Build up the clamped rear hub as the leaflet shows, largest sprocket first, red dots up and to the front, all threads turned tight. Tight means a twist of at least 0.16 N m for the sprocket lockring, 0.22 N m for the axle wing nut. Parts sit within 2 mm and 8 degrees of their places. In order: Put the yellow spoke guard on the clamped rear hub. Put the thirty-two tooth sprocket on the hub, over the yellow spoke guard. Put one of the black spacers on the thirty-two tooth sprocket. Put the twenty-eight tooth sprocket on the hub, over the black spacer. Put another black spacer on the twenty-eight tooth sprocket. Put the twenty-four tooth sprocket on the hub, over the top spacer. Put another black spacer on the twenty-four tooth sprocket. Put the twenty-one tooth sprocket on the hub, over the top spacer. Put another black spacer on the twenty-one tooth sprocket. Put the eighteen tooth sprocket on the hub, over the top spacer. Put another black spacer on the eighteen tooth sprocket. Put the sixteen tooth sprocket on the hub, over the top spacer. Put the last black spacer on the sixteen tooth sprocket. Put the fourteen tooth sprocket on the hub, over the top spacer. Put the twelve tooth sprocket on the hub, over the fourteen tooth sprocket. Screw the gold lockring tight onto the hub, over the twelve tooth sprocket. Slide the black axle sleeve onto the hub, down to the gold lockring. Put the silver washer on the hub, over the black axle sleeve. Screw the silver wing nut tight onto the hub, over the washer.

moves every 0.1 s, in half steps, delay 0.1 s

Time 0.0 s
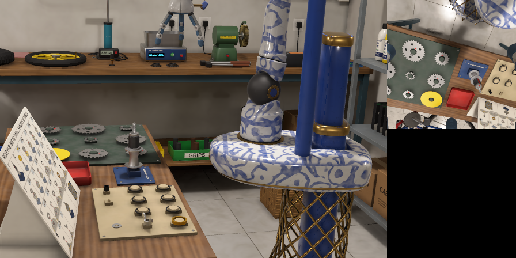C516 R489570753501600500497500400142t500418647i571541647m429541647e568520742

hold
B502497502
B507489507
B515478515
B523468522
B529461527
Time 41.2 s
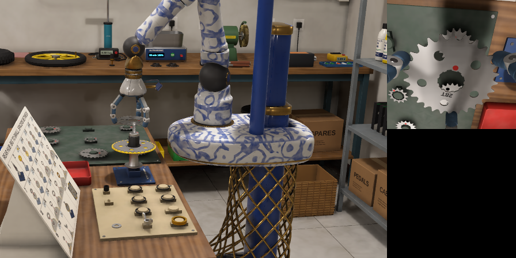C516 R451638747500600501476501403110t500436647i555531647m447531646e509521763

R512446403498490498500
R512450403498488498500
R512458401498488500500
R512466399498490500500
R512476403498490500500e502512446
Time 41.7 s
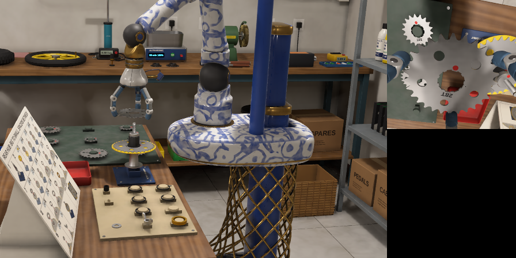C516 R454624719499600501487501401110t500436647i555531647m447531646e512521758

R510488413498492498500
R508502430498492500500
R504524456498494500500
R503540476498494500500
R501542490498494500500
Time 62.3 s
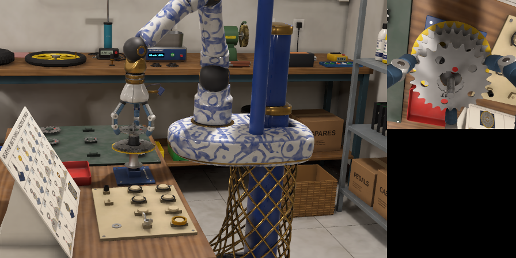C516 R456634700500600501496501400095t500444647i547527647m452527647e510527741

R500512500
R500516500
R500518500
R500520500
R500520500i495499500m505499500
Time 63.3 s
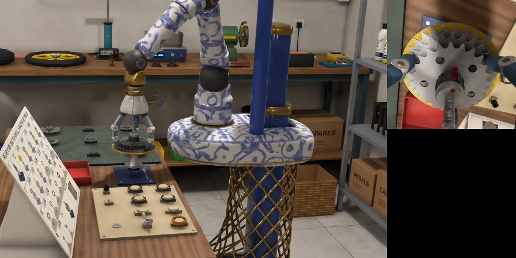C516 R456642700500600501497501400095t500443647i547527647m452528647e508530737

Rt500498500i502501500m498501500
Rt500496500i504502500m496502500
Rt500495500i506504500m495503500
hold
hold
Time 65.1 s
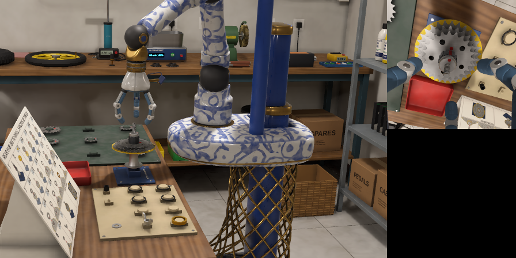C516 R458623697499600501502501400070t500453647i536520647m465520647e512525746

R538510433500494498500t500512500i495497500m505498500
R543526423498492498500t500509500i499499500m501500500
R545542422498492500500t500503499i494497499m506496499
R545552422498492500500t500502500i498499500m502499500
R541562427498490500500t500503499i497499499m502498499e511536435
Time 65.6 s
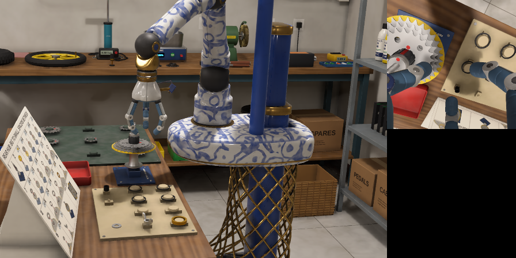C516 R468630678500600501509501400051t500463647i528516647m472516646e514531734

R538568431498490500500t500505499i497498499m502499499
R540572433498492500500t500501500i501500500m499500500
R540574433498492500500t500501501
R538572433496492499500
R537568435496492499500i501501500
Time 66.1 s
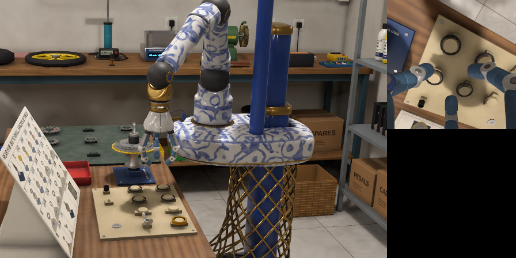C516 R477647661500600501516502401049t500467647i528516646m472516646e516540720

R532560444498492500500
R527552453498494500500
R519538464498496500500
R514526476498496500500
R508512489
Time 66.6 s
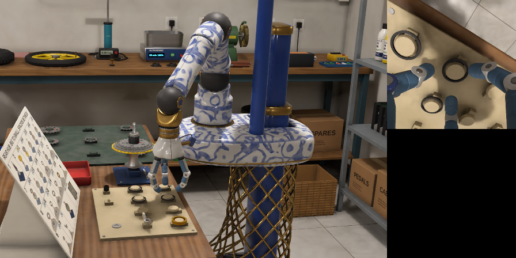C516 R485661648500600501522501402050t500467647i528516646m472516646e517553708

hold
hold
hold
R498510502
R498518502
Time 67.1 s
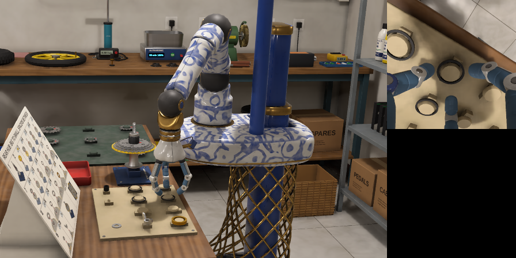C516 R485662648500600500522500403050t500467647i528516646m472516646e517554707

R498520502e503512492
R498518502
R500516500
R500514500
R500508500
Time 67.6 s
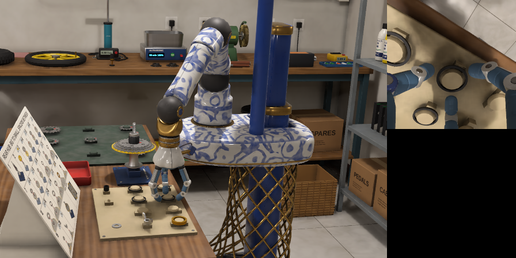C516 R485667648500600500522500402050t500467647i528516646m472516646e517556706

hold
hold
Rt500504499i498499500m502499500
Rt500506499i493496500m507496500
Rt500506500i492495500m508496500
Rt500504500i496498500m504498500
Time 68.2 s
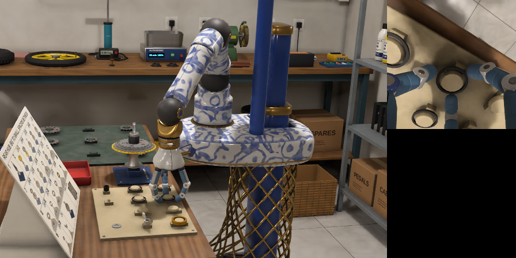C516 R485667648500600500522500403040t500472646i524514647m476514647e517556706

Rt500504500i502501500m499501500
Rt500502499i497498499m503498499
Rt500501499i496497498
R500492500m504497499
R500484502
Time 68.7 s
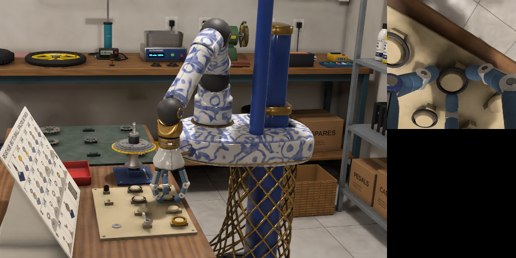C516 R485667648500600500522500402039t500473646i524514646m477514647e517556706

R499476504500502500500i497498499
R497468506m503499499
R490452517500504500500
R481438532500506500500
R473428547500508500500
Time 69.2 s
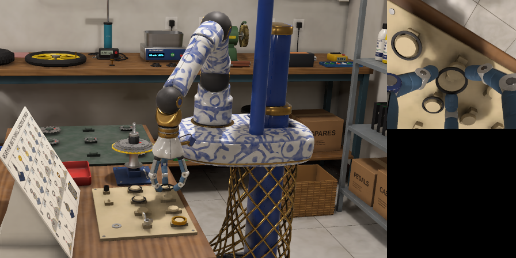C516 R483656652500600500519500402038t500473646i524514646m477513647e517549711

R468420558500510500500
R465416566502510500500e500444557
R462418567502508500500e502450557
R462420567502508500500
R460424569502510500500
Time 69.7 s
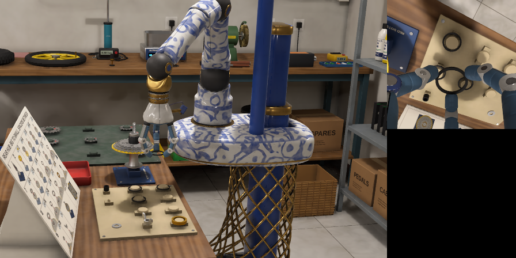C516 R474635668500600499511499401038t500473646i524514646m477513647e516535727

R455432576502510500500
R452444584502510500500
R449460588502510500500
R449474588502510498500
R455488578502508500500
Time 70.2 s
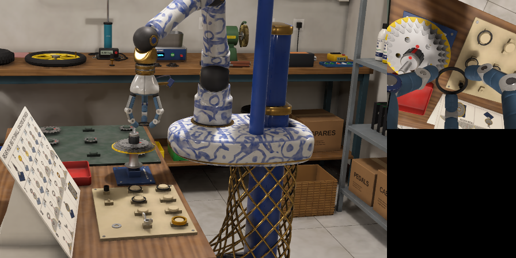C516 R462622690500600499502499400038t500473646i524514646m477513647e513526744

R463502565502506500500
R475522545502506500500
R484538528502506500500e496506485
R492542511502504500500
R498536502500504500500
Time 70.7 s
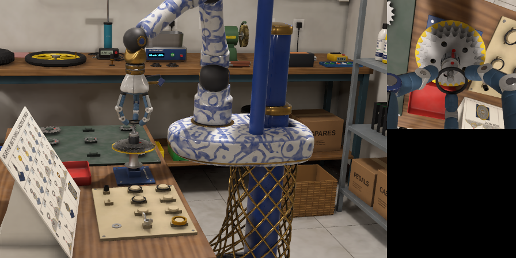C516 R456628700500600500497500400038t500473646i524514646m477513647e511526745

R500522502
hold
R500500500
hold
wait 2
R500506500
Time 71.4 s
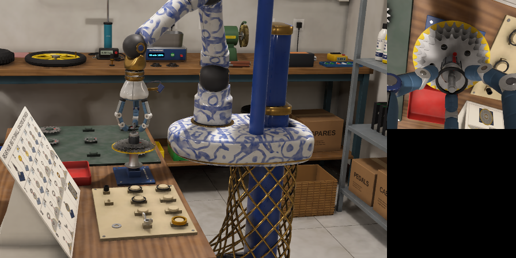C516 R456631700500600500496500400038t500473646i524514646m477513647e511526743

R500510500
R500514500
R500512500
R500512500
R500512500
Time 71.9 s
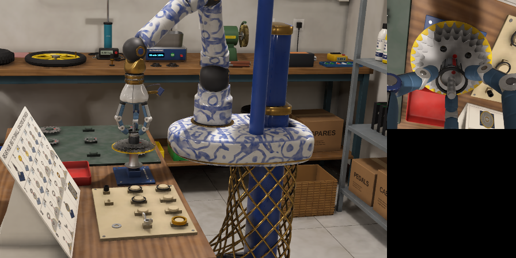C516 R456634700500600500496500400038t500473646i524514646m477513647e510527741

R500514500
R500518500
R500520500
R500520500
R500518500
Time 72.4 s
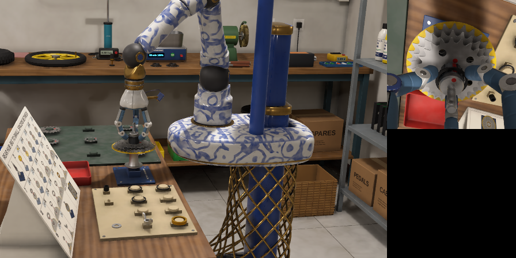C516 R456639700500600500496500400038t500473646i524514646m477513646e509528739

R500516500i498499500m502499499
R500510500t500501500i499500500m501500500
Rt500499500i501500500m499500500
Rt500498500i501501500m499501500
Rt500498500i502501500m498501500
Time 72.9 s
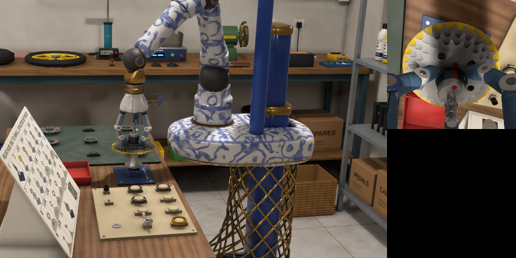C516 R456641700500600500496500400041t500471646i525514647m476513647e508529738

Rt500497500i502502500m498502500
Rt500496500i503502500m495503500
hold
Ri502501500
hold
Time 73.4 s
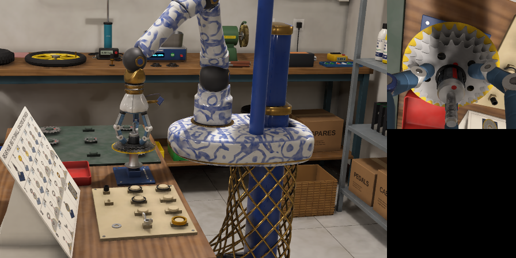C516 R456641700500600500496500400050t500467646i528517647m471517647e508529738

hold
Ri501500500
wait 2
R500476502t500494500i505503500m495503500
R500452502t500489500i510506500m491505500
R500434502500502500500t500484500i514508500m486508500
R498426502502504500500t500483500i515509500m485509500
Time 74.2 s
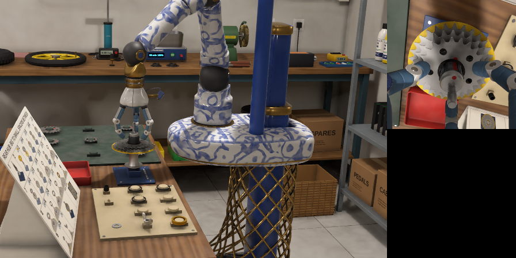C516 R456633701500600499496499400070t500456647i537521647m463521647e510526743

R490434511502504500500i511507500m488507500
R481448524500504500500t500493500
R466472538
R454490552500504500500e491500507
R443502563
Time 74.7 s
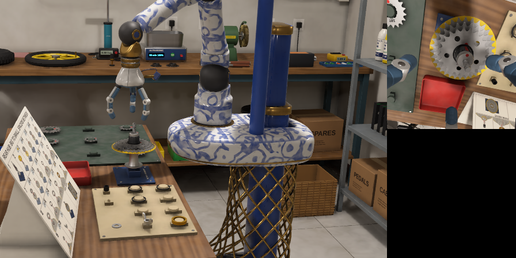C516 R449622708500600499492499400096t500444647i548528647m452528647e510524750

R435508574502504500500
R430514581502504500500
R430520581502504500500
R430526579500504502500
R433530577500506502500
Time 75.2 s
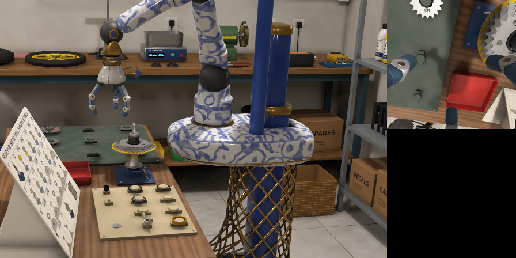C516 R432626728500600500489500401096t500444647i548528647m451528647e501526748

R433534577
R433534575502504500500e444526484
R435534576500504500500e439530487
R435534576500504502500
R433536577500506502500
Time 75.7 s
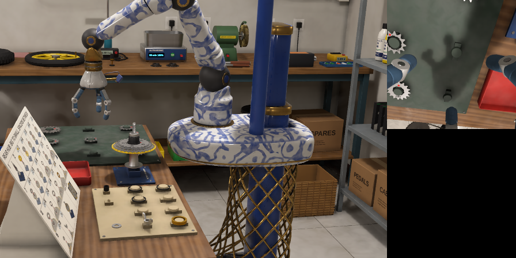C516 R414635748501600500485500401096t500444647i548528647m451528647e485533746

R433536575
R433536577502504502500
R435534578502504502500
R435534578500506502500
R435536576500506502500e434550527
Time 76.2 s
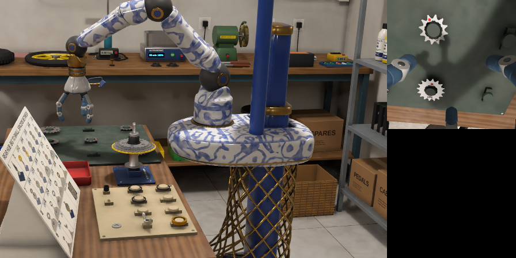C516 R397645769501600500481500402096t500444647i548528647m451528647e466544751

R433536575e435554529
R433536577500504502500e436560537
R433534577500506502500
R433534577
R435534574500504502500
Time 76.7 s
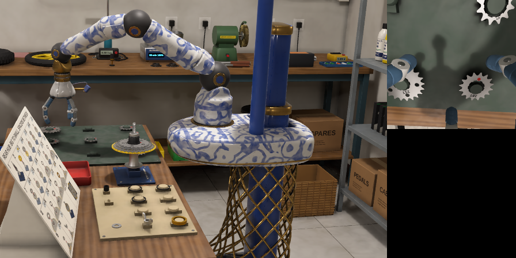C516 R380654789501600500477500403096t500444647i548528647m451528647e449561762

R437532572499504504500
R445528563501504504500
R455522548502504502500
R469514532
R481508522500502502500
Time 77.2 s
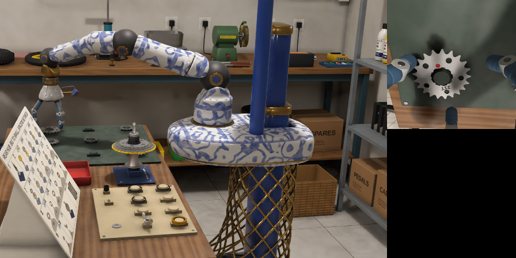C516 R367661804501600500474501403096t500444647i548528647m451528647e440579776

R490504511
R495500503
hold
hold
R498510500
R496520499502500500500
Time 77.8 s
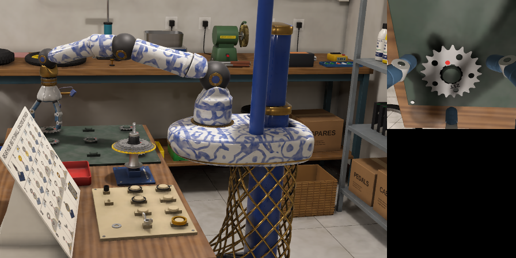C516 R365662805500600500474500404096t500444647i548528647m451528647e440580778

R496522499
R498518498
R500516500
R500514500
R500510500
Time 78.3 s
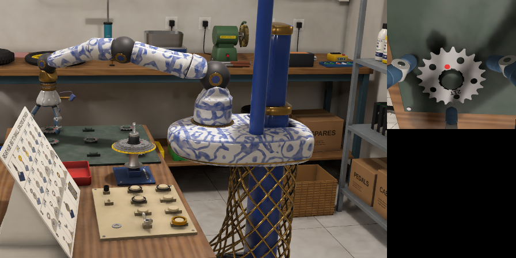C516 R365666805500600501474501404096t500444647i548528647m451528647e439583778

hold
R500500500
hold
Rt500503500i498498500m502499500
Rt500506500i496497500m504498500
hold
Ri496498500m504497500
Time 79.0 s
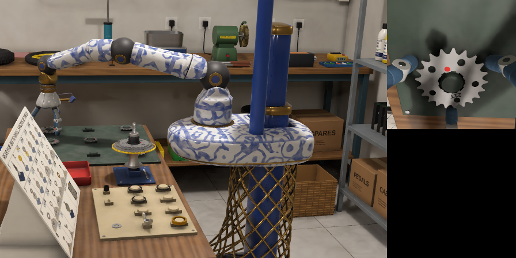C516 R365668805500600501474501404092t500447647i546527647m453527647e439584778

Rt500503500i496498500m504497500
Rm503498500
R500498500
R500492500m502499500
R500484500
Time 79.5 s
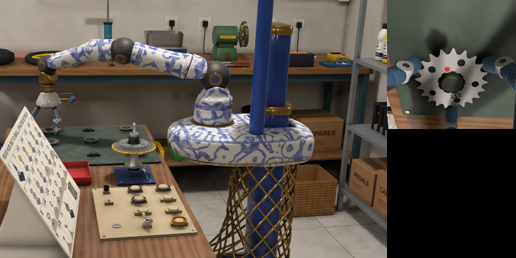C516 R365667805500600501474501404084t500450647i543525647m456525647e439584778

R505476497
R509470491500502500500
R522462475500504500500i497498500
R536460459500504500500e524436447
R549460442500504500500e534426434
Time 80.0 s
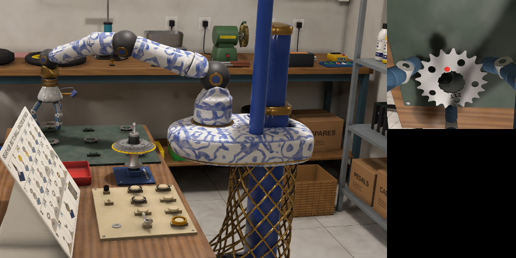C516 R369659800500600501471501404084t500450647i543525647m456525647e442573772

R556464433500506500500e541426435
R563466428500506498500e547428436
R569464423500506498500e555430437
R572464417500506498500
R572466417500506498500
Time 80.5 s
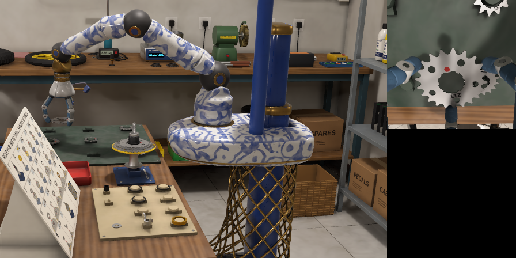C516 R386650781499600501466500406084t500450647i543525647m456525647e456554755

R570466419501504496500
R570464419499506496500
R570464419498506498500e570454461
R570464419500506498500
R572464417500506498500
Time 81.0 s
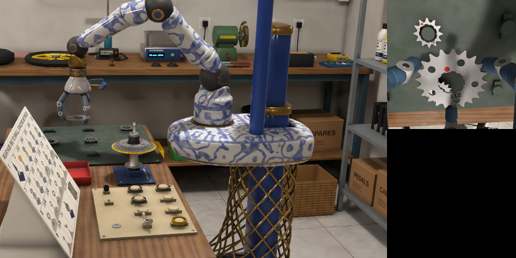C516 R404641760499600500461500408084t500450647i543525647m456525647e475540745

R570466421500506498500
R570464419500506498500
R570464419500506498500
R570464419500506498500e569474496
R570464419500506498500e567478499
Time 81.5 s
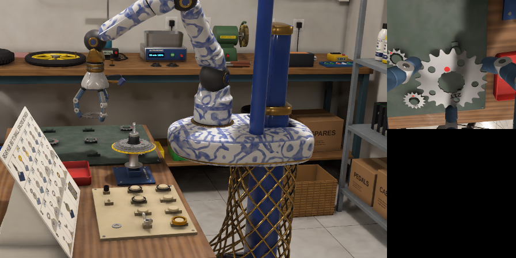C516 R422632739499600501456500410084t500450647i543525647m456525647e494530743

R572466417498506498500e562478505
R572466421498506498500
R572468419500506498500
R570472419500506498500
R570476417
